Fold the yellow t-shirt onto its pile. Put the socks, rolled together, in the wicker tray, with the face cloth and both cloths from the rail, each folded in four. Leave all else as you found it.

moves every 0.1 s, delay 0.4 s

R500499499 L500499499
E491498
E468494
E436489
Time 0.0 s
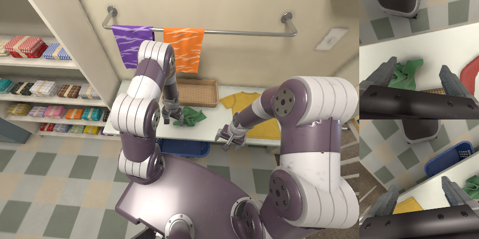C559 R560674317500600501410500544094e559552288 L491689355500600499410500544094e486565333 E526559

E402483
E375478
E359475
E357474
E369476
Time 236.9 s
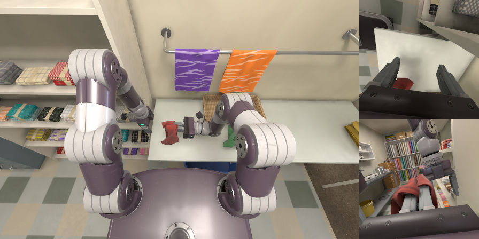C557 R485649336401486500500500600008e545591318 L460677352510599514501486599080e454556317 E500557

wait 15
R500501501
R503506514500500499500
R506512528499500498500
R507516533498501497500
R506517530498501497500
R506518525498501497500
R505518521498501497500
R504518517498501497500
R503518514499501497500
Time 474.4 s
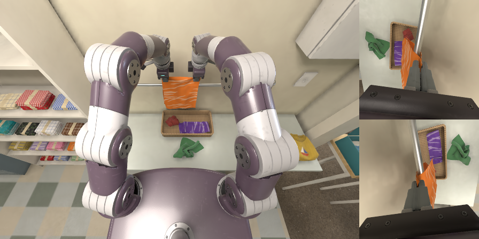C557 R522629393500595531500531405003e537553309 L483630392500595532500468595006e467550310 E500557

R500477496510500500500 L500477496510500500500
R500476494511500500500 L500475494510500500500
R500473493511500500500 L500472493510500500500
R500472492510500499500 L500471492511500500500
R500472491510500499500 L500471491511500500500
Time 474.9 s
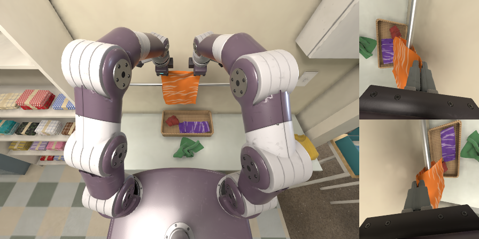C557 R522618392500587548500548413003e539546299 L483620392500587549500451587006e466543301 E500557

R500472491510500500500 L500472490510500500500
R500474490510500500500 L500474489510500500500
R500477489510500500500 L500477488510499500500
R500481488511500500500e505493478 L499481488510499500500
R500485486510500500500e505492480 L500485486510500500500
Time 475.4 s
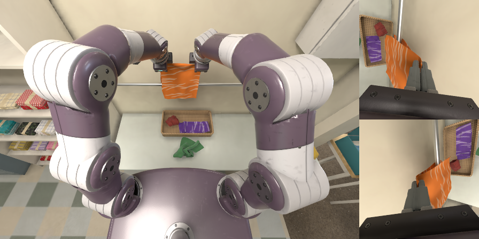C557 R522604389500576564500564424003e541541287 L483606389500576565500435576006e463537290 E500557

R500490483506500500500 L500491483
R500495480 L500495479502500500500
R500497477e506494481 L500497476
R500498475e507493481 L500497475
R500498476500500500500e506494481 L500498477
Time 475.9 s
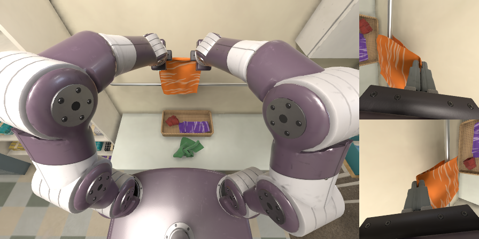C557 R522593384500563578500578437003e544537276 L483594384500563578500422563006e460534278 E500557

R500499479499500500500e506496485 L500500480
R501503484496500500500e503494493 L499504484496500501500
R500509488492500500500 L500509487492500500500
R500517491490500500500 L500517491490500500500
R500524492490500500500 L500525492490500500500
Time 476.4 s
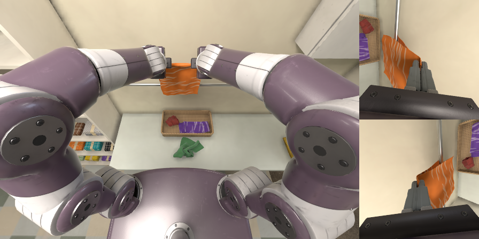C557 R522592372500561579500579439003e547535265 L483593372500561579500421561006e457533267 E500557

R500531491490500500500e495496512 L500531492490500500500
R500536491490500500500e493498515 L500536491490500500500
R500542492491500500500e492502519 L500542492490500500500
R500546493491500500500e491504524 L500546493490500500500e510503525
R500550494490500500500 L500551494491500500500e512506529
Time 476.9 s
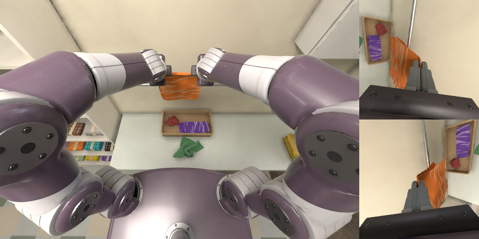C557 R522599366500571571500571429003e547533265 L483600366500570571500429570006e457532267 E500557

R500550495491500500500 L500550496491500500500e512509530
R500532497494500500500 L500532498e508508519
L500510498e502503506
Le500500500
L500498496
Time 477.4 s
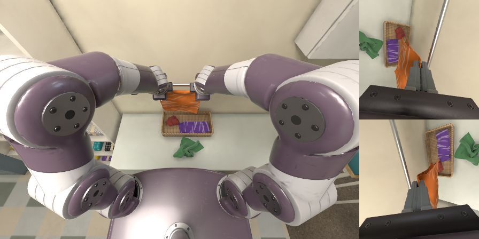C557 R522622362500582557500557418003e543534276 L483623362499582557500443582006e461534278 E500557

R500499497
hold
hold
hold
R500499500 L500499500
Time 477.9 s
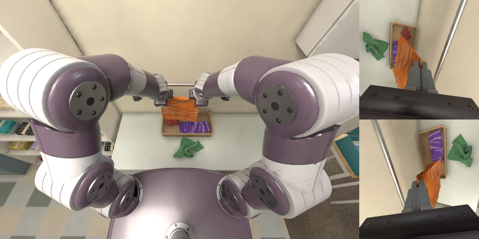C557 R522629361500585553500553415003e541536281 L483631361499585553500447585006e463535283 E500557

R500499500 L500499500
hold
hold
hold
hold
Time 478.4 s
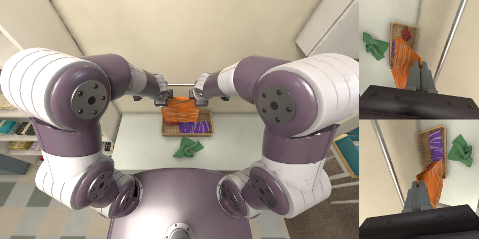C557 R522630361500585553500553415003e541536281 L483631361499585553500447585006e463536283 E500557

hold
hold
B500499500
B500494500
B500485500
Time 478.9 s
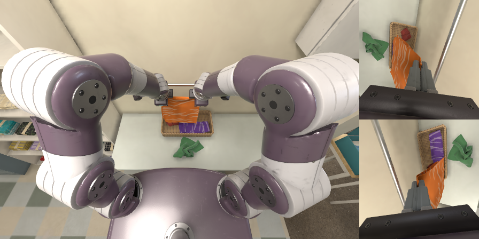C557 R522630362500585553500553415003e541536281 L483631362499585553500447585005e463536283 E500557

B499474500
B499465500
R507500498 B499457500
B499449500
B498443500
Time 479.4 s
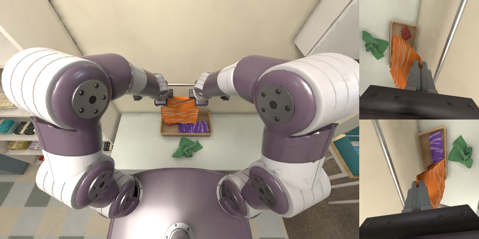C557 R523629362501585553500553415003e542536281 L483631362500585553499447585005e465536283 E500557

B498438500
B499435500
B499432500
B498432499
L502499499 B498433499
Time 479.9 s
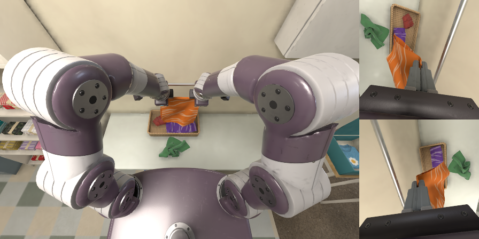C557 R522630362500585553500553415003e538536281 L483631362500585553500447585005e461536283 E500557

B499436500
B499440500
B498445500
B499451500
B499459500
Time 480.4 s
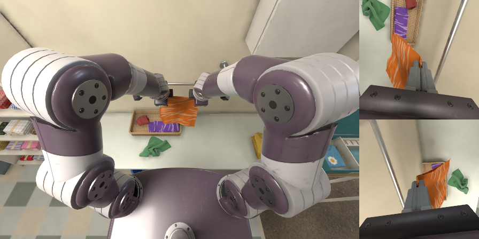C557 R522630362500585553500553415003e537536281 L483631362499585553500447585005e459536283 E500557

B499468500
B499478500
B500487500
hold
L496499499500500499504
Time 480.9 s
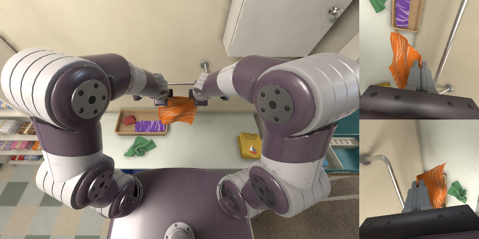C557 R521630362500585553500553415003e538536281 L482631362499585553500447585005e460536283 E500557

L498499499
hold
hold
hold
hold
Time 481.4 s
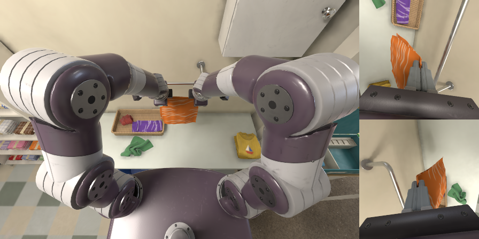C557 R522630362500585553500553415003e541536281 L482631362500585553499447585005e463536283 E500557

hold
hold
hold
R500502499 L500502499
R501507499e500508500 L501507498e500508500
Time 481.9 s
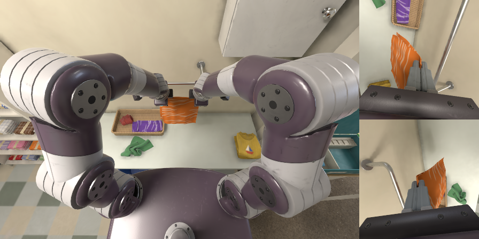C557 R522630362500585553500553415003e540536281 L483631362500585553499447585005e463536283 E500557

R501513499e500515499 L500513499e500515499
R500518498e500520499 L500519499e500520499
R499522498e499522501 L500523499e501522501
R499528499e499524503 L500527499e501524503
R500525499e499524502 L500525498e501523501
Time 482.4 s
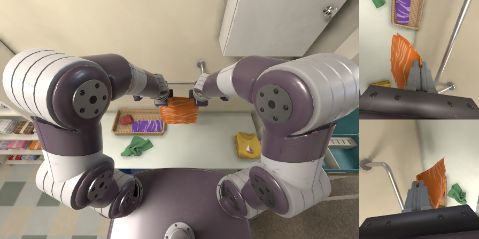C557 R522630362500585553500553415003e541535282 L483631362500585553499447585005e464535284 E500557

R500523499e500523500 L500523499e500523500
R500521498e500522499 L500521498e500523500
R500521498e500522500 L500521498e500522499
R500520498e500522500 L500521498e500522500
R500521499e500522500 L500521499e500522500
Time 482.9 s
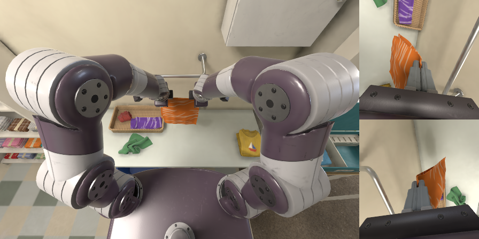C557 R522631362500585553500553415003e541535282 L483632362500585553499447585005e464535284 E500557

R500522499e500523500 L500522499e500522500
R500522499e500523500 L500521499e500522500
R500521499e500522500 L500521499e500522500
R500521499e500522500 L500521499e500522500
R500521498e500522500 L500522499e500523500
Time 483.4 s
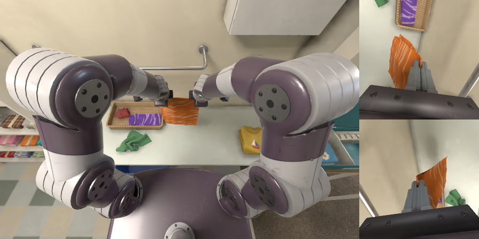C557 R522631362500585553500553415003e541535282 L483633362500585553499447585005e464535284 E500557

R500521499e500522500 L500521499e500522499
R500520499e500522499 L500520499e499521499
R500516499e501520498 L500516499e499520497
R500511498e501515497 L500511498e499515497
R500505498 Le499507498
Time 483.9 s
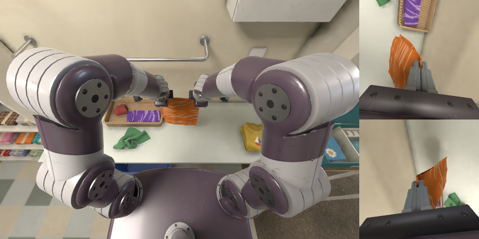C557 R522631362500585553500553415003e541535282 L483633362500585553499447585005e464535284 E500557

hold
L499500499
hold
hold
hold
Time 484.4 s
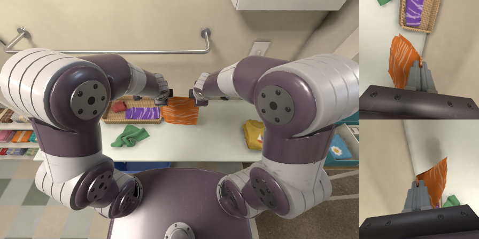C557 R522629362500585553500553415003e541536281 L483631362500585553499447585005e463536283 E500557

R501506506498499501500 L501506506498501499500
R502513513496499502500 L502512514496501498500
R502516518495499503500 L502515519495502497500
R502516519495499503500 L502515519495502496500
R502515517495498503500 L502514517495502496500
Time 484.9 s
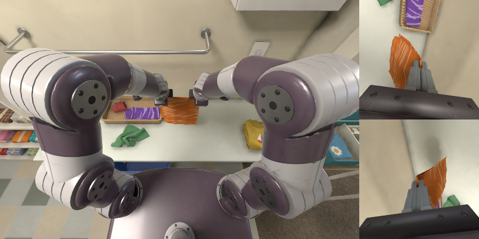C557 R522630362500585552500552415003e541536281 L483631362500585553499447585005e463536283 E500557

R502514515496498503500 L502513515496502497500
R501514515496498502500 L502513515496502497500
R502514516496499502500 L502514515496502497500
R502515516 L501514516
R502515516 L501514516
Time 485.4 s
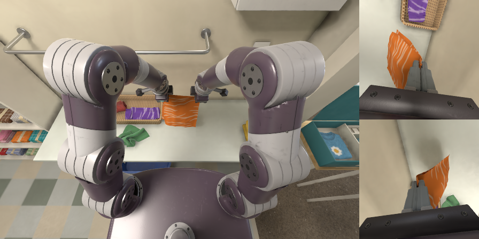C557 R523639371494590544500544410003e539539294 L484640371507590544499456590005e465539296 E500557

R502515515502500500500 L501513515501500500500
R502514515 L502513515502500500500
R502514515502500500500 L502513515503500500500
R503514516503500499500 L502514516
R503515516 L502514516502500500500
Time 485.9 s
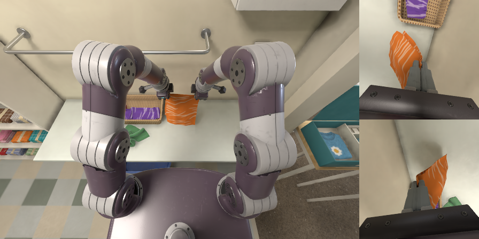C557 R524647380491591540500540408003e539546306 L485648380510591540500460592005e466546307 E500557

R502515516502500500500 L502513516502500500500
R502514516502500500500 L501513515502500500500
R502514513 L501514512
R501515500500500499500 L501515500500500500500
R500517486498501499500 L501517487498500500500
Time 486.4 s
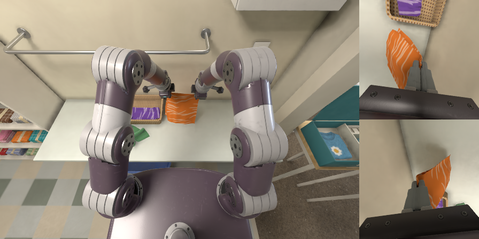C557 R525655389492590543500543410003e539553315 L486655389510590542500458591005e468554315 E500557

R500517479496501499500 L500518479497499501500
R500518477495500499500 L500518477496499501500
R500518478495500499500 L500518478495500501500
R500519479496500499500 L500518479495500501500
R500519480496500499500 L500519480496499501500
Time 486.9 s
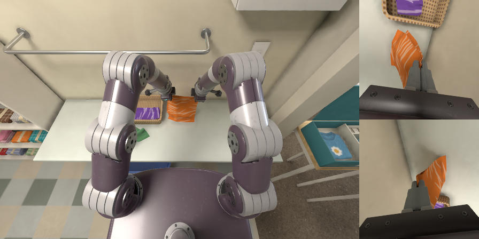C557 R526664390493590542500542409003e538559320 L487664390510590541500458591005e469560320 E500557

R500519479495500499500 L500519479496500501500
R500518478495501499500 L500518478496500501500
R500518478496501499500 L500518479496500501500
R500518479496500500500 L500518479495500502500
R500518479496500500500 L500519478495499502500
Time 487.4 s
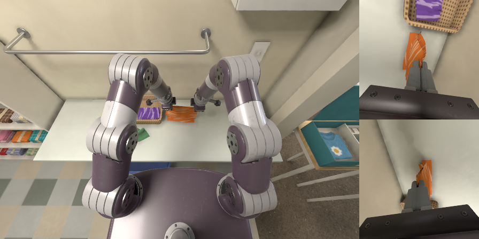C557 R526675380494594535501535406003e537562321 L487674379508594534499466594006e471562321 E500557

R500519479495500499500 L500519479496499501500
R500519478495500499500 L500518479496500501500
R500518478496500499500 L500518478496500501500
R500518478497500499500 L500518478497499501500
R500518478497500499500 L500519478497500501500
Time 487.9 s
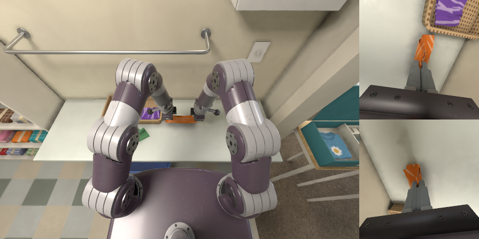C557 R526685369495596527500527404003e535566323 L487685369506596526500474596006e474566323 E500557

R500518478497500499500 L500518478497500500500
R500519478496501499500 L500519479497500500500
R500519479496500499500 L500518479497500501500
R500519479497500499500 L500518479497500501500
R500518478497500500500 L500518479497500501500
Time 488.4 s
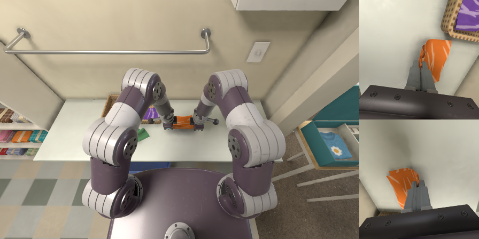C557 R526695358497598520501520402003e534573321 L487695358504598520500480598005e476573322 E500557

R500518478497500500500 L500518478496500501500
R500518478497500499500 L500518478496500501500
R500518479497500499500 L500519479497500500500
R500518479497500500500 L500518479497500500500
R501518478496500500500 L500518479497500501500
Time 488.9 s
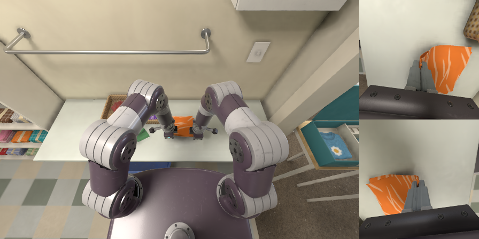C557 R526705348498599514500514401003e533581319 L487705348502599514500486599005e477581319 E500557

R500517481497500499500 L500517481497499501500
R500510487 L500510487
R500503495499500500500
L499500498
hold
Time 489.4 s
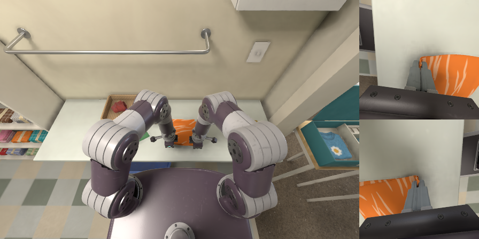C557 R526716337499600508500508400003e531590317 L487715337501600508500492600005e480589317 E500557

hold
hold
hold
R500499498
L501499498
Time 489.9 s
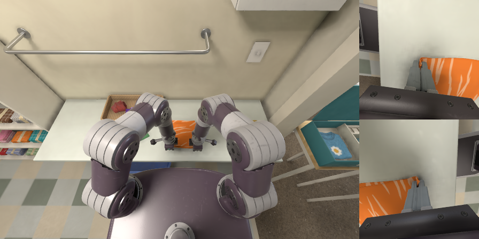C557 R526718335500600506500506400003e531592316 L487717335501600507499493600005e480592316 E500557

R500499498
hold
hold
hold
hold
hold
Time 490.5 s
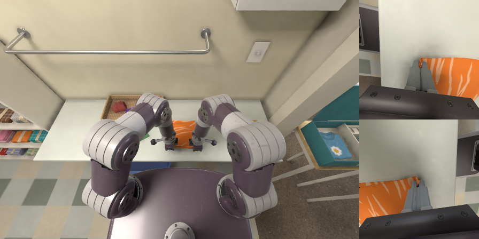C557 R526717335500600507500507400003e531592316 L487717334501600507499493600005e480592316 E500557

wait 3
R499485507501500500500 L499485508
R499470516502500501500 L499470516501501499500
R500464521502500501500 L500463520502501499500
R500464521 L500465521
R500464521501500500500 L499465521501500500500
R500464522501500500500 L499465521502500500500
R500464522502500500500 L499464522
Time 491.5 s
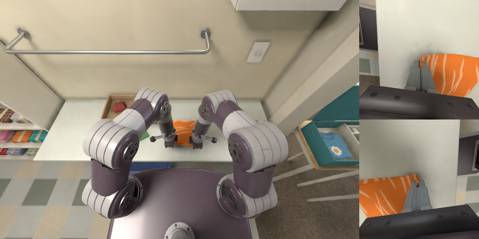C557 R526711338499600508501508400003e531586317 L487711338502600508500492600005e480586319 E500557

R500464521502500500500 L500463522502500499500
R499462523505500501500 L500461522505500498500
R499459525508500501500 L500458524508500499500
R500455526509500501500 L499455525509500499500
R500453526509500501500 L500452527509500499500
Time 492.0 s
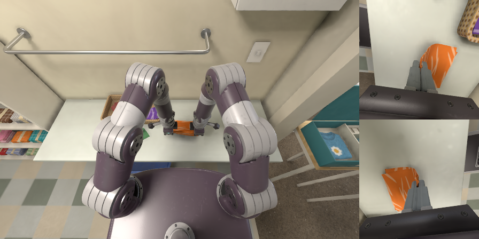C557 R526692350498599511501511401003e532568323 L487692350502599511500489599005e478568323 E500557

R500453527509500501500 L500453527509501499500
R500455528509500501500 L500454528510501499500
R500459529510500501500 L499459528510500499500
R500465528510500501500 L500464528510500498500
R500473529510499501500 L500474528509500498500
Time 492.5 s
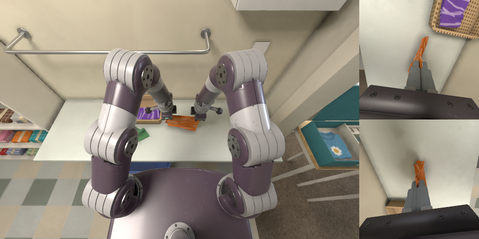C557 R526670364496597524500524403003e536554315 L487670363505597524500476597005e473554315 E500557

R500482529510499501500 L500481529510500499500
R500491529510500501500 L500490529510500499500
R500496529509500500500 L500495529510501499500
R500498529509500500500 L499498529509501499500
R500498530510500500500 L499498529509500500500
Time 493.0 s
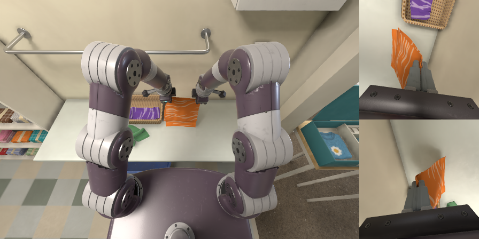C557 R526651379494591540500540408003e539547309 L487650379508591540500460592005e469548309 E500557

R500499530510500501500 L499499530510500500500
R501499529510500501500 L500498530510500499500e501513516
R501499530510500500500 L500499530510500499500
R500500528509500500500 L500500529509500500500e500519512
R500499517506500500500e500514503 L499499517506500500500e500514507
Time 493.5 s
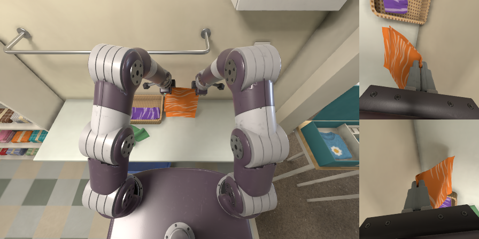C557 R526648395494584554501555416003e539552313 L487648394509584554500446584005e469552314 E500557

Re500504504 L500499506e499506503
hold
R500499498
hold
hold
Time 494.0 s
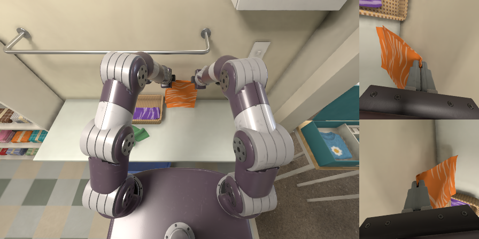C557 R526648409493575566500566425003e539561317 L487648409510575565500434575005e469559319 E500557

hold
hold
L499500497
hold
hold
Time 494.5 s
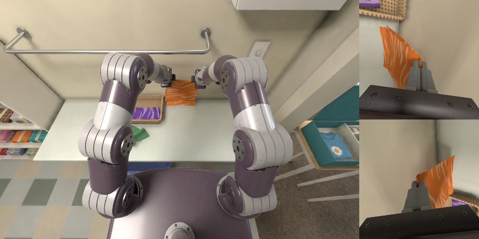C557 R526648409493575566500566425003e539561317 L487648409510575566500434575005e469560319 E500557

hold
hold
hold
hold
hold
